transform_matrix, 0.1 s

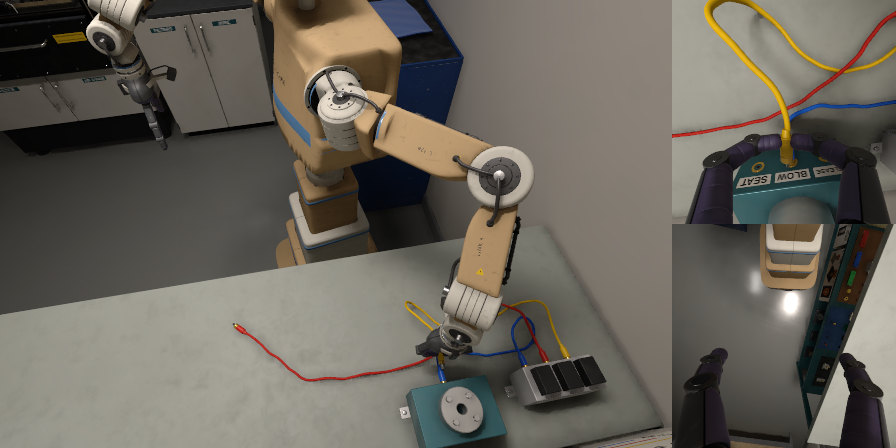R 408 -29 330, 0 0 -100, 0 100 0, 126, tips 0 -74 146, 0 74 147. L -69 658 73, 0 0 -100, -96 29 -1, 6, tips 0 14 129, 0 -9 130. Base. Camera 202 796 941, -16 -54 -83, -95 32 -3
right matrix: -1.000 0.000 -0.002 0.408 0.000 1.000 -0.002 -0.029 0.002 -0.002 -1.000 0.330; gripper: 0.126; thumb: 0.000 -0.074 0.146; index: 0.000 0.074 0.147
left matrix: -0.293 -0.956 0.004 -0.069 -0.956 0.293 -0.004 0.658 0.003 -0.005 -1.000 0.073; gripper: 0.006; thumb: 0.000 0.014 0.129; index: 0.000 -0.009 0.130
base: 0.000 0.000 0.000

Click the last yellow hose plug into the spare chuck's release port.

right matrix: -1.000 0.000 -0.003 0.408 0.000 1.000 -0.003 -0.029 0.003 -0.003 -1.000 0.330
left matrix: -0.148 -0.989 -0.007 -0.104 -0.989 0.148 -0.003 0.669 0.004 0.006 -1.000 0.055; gripper: 0.000; thumb: 0.000 0.000 0.120; index: 0.000 0.013 0.115
